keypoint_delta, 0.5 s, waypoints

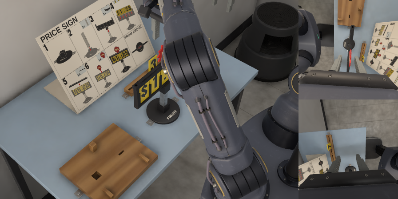R 249 794 1126, 0 100 0, 76 0 -65, 49. L 40 724 866, 0 100 1, -76 -1 65, 39. Base. Camera 1086, 0 75 66, 100 0 0

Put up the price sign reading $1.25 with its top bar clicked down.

R500500499499499500499499500 L455492387478500517521499480 B500500500
